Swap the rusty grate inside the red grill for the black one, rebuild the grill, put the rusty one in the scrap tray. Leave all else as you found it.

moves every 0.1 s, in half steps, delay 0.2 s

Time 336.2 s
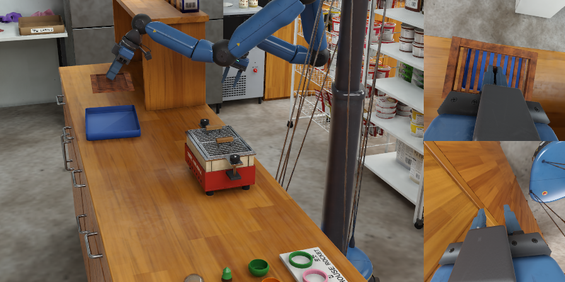C524 R516692847466594498593533488042e613661853 L402660768445583488478500598009e509633760

hold
hold
hold
hold
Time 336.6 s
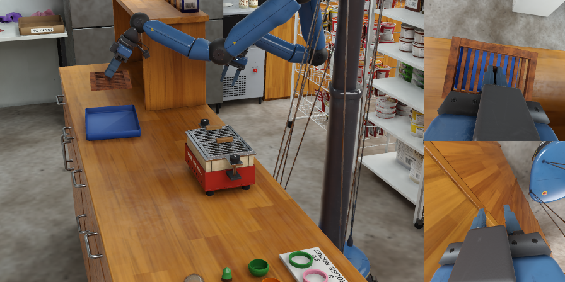C524 R516692849466594498593533487042e613661853 L401660771445583488479500598009e509634761

hold
hold
hold
hold
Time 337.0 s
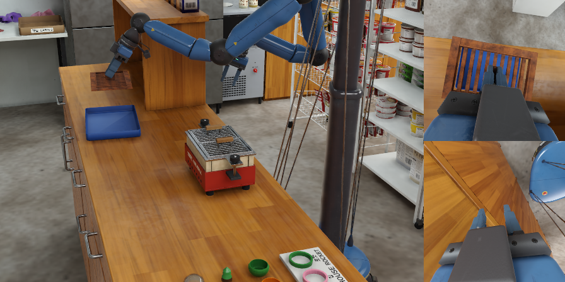C524 R516692849466594498593534487042e613661853 L401660771445583488479500598009e509634761

hold
L504508500
L502530501
L500556504
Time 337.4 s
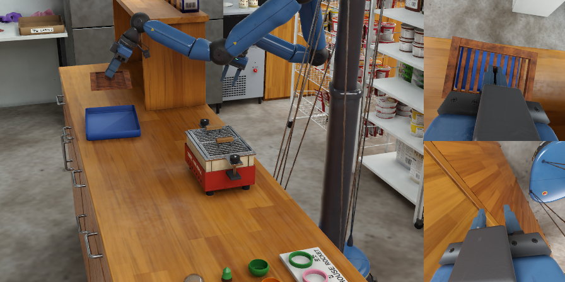C524 R516692849466594498593534487042e613661853 L401659771445583488479500598009e509634761

L498570503
L501584503
L502590501
L503590502
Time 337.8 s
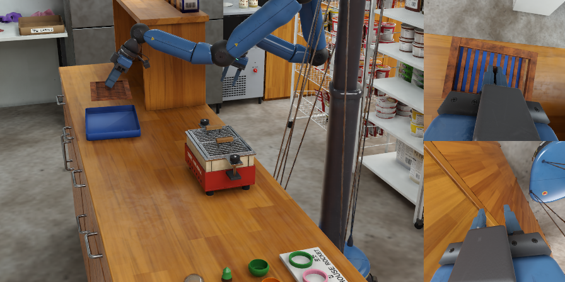C524 R516692849466594498593534487042e613661853 L400672771445583488479500598009e510635761

L503586502500502500500
L503570502
L502552501
L502532501500500500500
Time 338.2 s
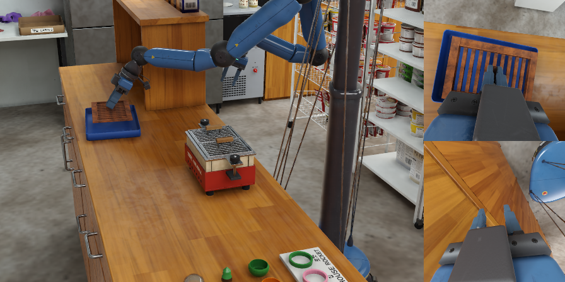C524 R516692849466594498593534487042e613661853 L400693772445583489480500598009e510635761

L503514502
L504502500
hold
hold
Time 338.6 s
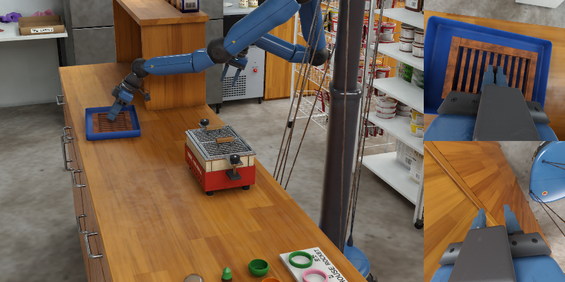C524 R516692849466594498593533487042e613661853 L400703772445583489480500598009e507632761

L502494501
hold
L502498501500500500540
L502498501500500500540
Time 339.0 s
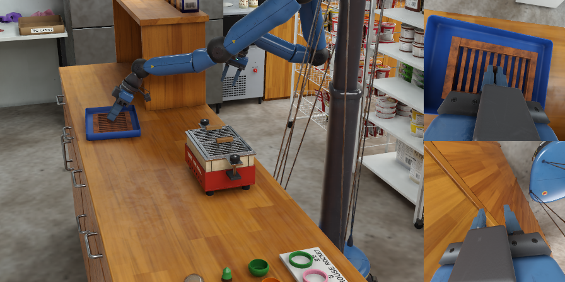C524 R516692849466594498593534487042e613661853 L400703772445583489480500598009e507632761

L502498501500500500540
L502498501500500500540
L503500499500500500537
hold
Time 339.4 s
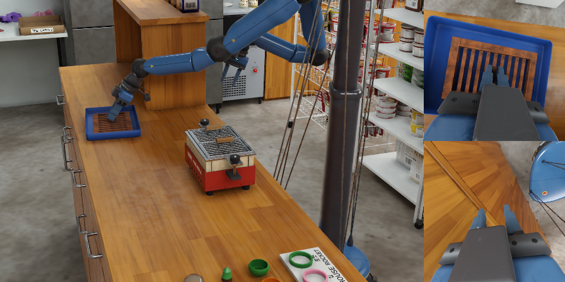C524 R517692849466594498593534487042e613661853 L400703772445583489480500598020e507631761

hold
hold
L502498501
L502486501
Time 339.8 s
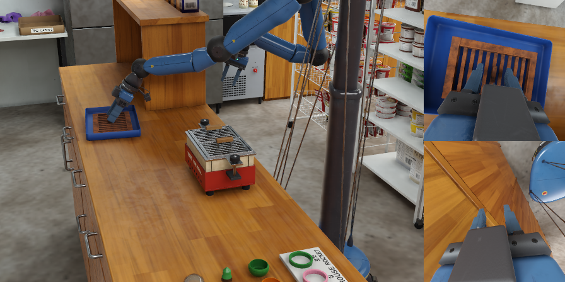C524 R517692849466594498593534487042e613661853 L400703772445583489480500598050e507631761

L500476500
L500466500
L503462499
L515462498501500503500
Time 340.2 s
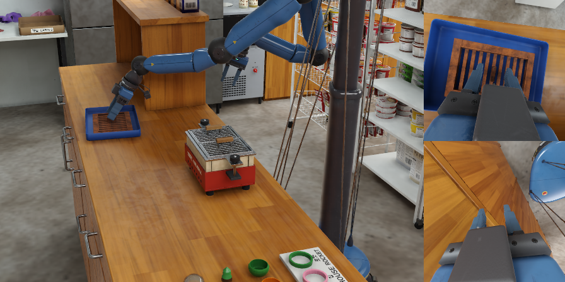C524 R517692849466594498593534487042e613661853 L400700772445583489480500598050e508632761

L529458494502500508500
L548450494502502513500
L561442492501502514500
L559448491502500513500
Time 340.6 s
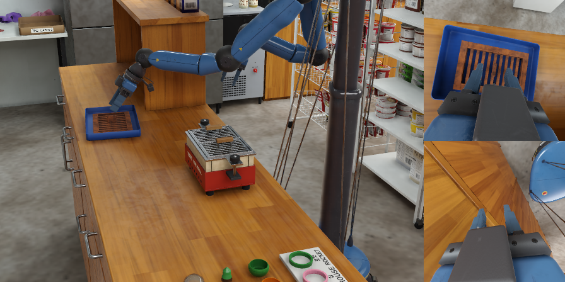C524 R516692849466594498593534487042e613661853 L404691771442581490480498598050e515640760

L547460491501500510500
L528476496500500507500
L510492499
hold
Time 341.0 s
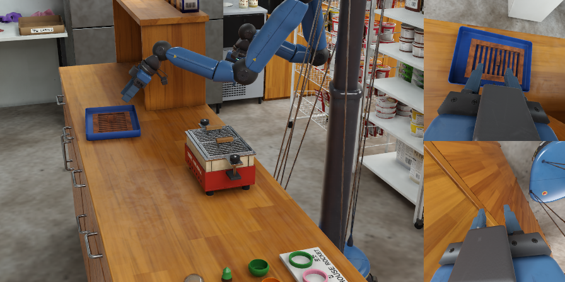C524 R517692849466594498593534487042e613661853 L416680769435576491481495598050e529651757

hold
hold
hold
hold
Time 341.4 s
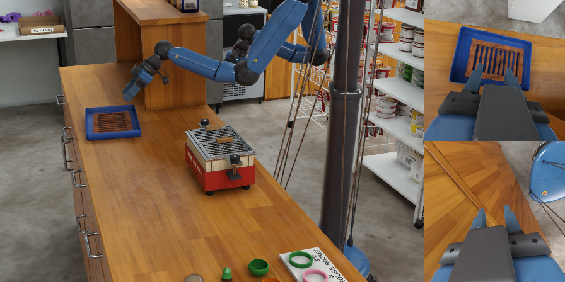C524 R516692849466594498593534487042e613661853 L416680769435575491481495598050e531652756

L498500499
L497502498
hold
hold
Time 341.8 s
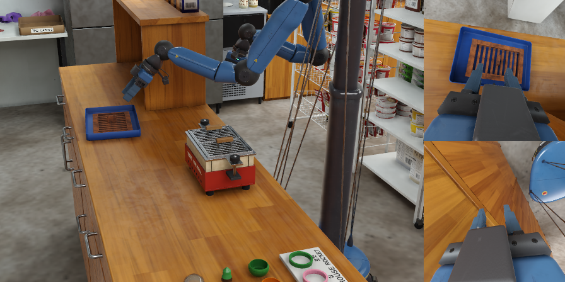C524 R517692849466594498593534487042e613661853 L416680769435575491481495598050e531652756

hold
hold
hold
hold
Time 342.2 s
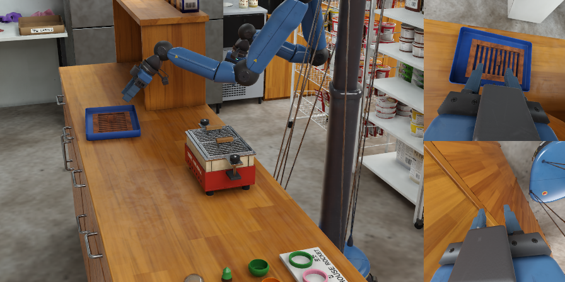C524 R517692849466594498593534487042e613661853 L416680769435575491481495598050e531652756

hold
hold
hold
hold
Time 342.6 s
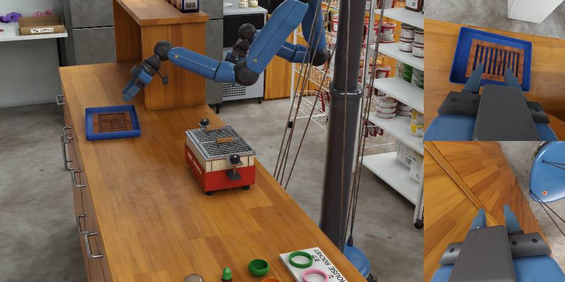C524 R517692849466594498593534487042e613661853 L416680769435575491481495598050e531652756

done
